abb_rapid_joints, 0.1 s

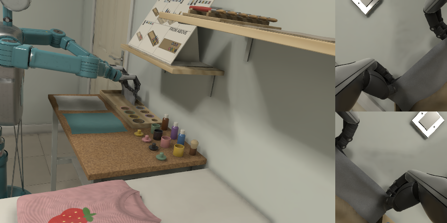R joints 96 16 -101 78 17 -59 93, 724 -56 100, 51 1 -86, 86 0 51, 0, tips 15 41 123, 21 54 125, 4 51 124. L joints 101 27 -108 85 17 -54 96, 723 128 101, 51 -1 -86, -86 0 -51, 1, tips 15 -42 123, 20 -55 126, 4 -60 124. Torso joints 238. Base. Camera 28 -1587 563, 49 81 -32, 87 -47 15
T_ROB_R: MoveAbsJ [96.4,16.5,-101.2,78.2,16.6,-59.4,92.7], vmax, fine, tool0;
T_ROB_R: g_MoveTo 0.0;
T_ROB_R: Set_thumb [15.3,40.7,122.8];
T_ROB_R: Set_index [20.8,53.6,124.8];
T_ROB_R: Set_middle [4.3,51.5,123.9];
T_ROB_L: MoveAbsJ [101.3,27.0,-107.9,85.1,17.4,-53.9,96.3], vmax, fine, tool0;
T_ROB_L: g_MoveTo 0.5;
T_ROB_L: Set_thumb [14.6,-41.9,122.8];
T_ROB_L: Set_index [20.1,-55.3,125.7];
T_ROB_L: Set_middle [3.8,-59.6,123.9];
Set_torso [238.0];
Set_base [0.0,0.0,0.0];

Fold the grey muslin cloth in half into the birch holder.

T_ROB_R: MoveAbsJ [95.1,17.6,-101.5,81.6,13.9,-61.8,94.6], vmax, fine, tool0;
T_ROB_R: Set_thumb [16.5,51.8,118.6];
T_ROB_R: Set_index [20.2,44.6,121.0];
T_ROB_R: Set_middle [4.4,49.0,122.8];
T_ROB_L: MoveAbsJ [99.8,28.2,-107.9,88.5,14.1,-56.3,98.2], vmax, fine, tool0;
T_ROB_L: Set_thumb [17.1,-52.6,118.8];
T_ROB_L: Set_index [19.7,-43.1,120.7];
T_ROB_L: Set_middle [3.9,-58.8,123.9];
Set_base [0.0,-0.1,0.0];
